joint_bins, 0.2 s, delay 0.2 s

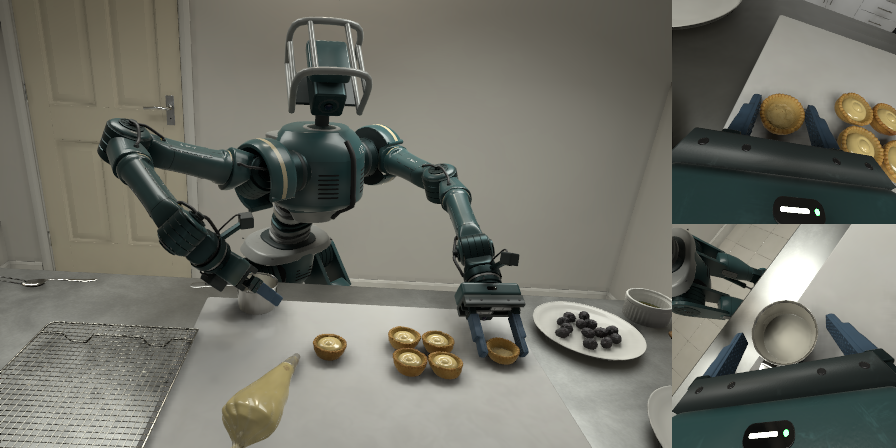R joints 31 114 -48 104 -28 79 -105, 292 -411 954, 1 70 -71, 100 -1 1, 110. L joints 91 -16 -112 32 -86 19 18, 700 -193 933, 67 -56 -49, -64 -77 0, 61. Torso joints 312. Camera 968 -914 1418, -64 68 -36, 71 70 6

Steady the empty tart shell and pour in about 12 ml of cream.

128 128 128 128 128 128 128 165 128 128 128 128 128 128 128 141 128
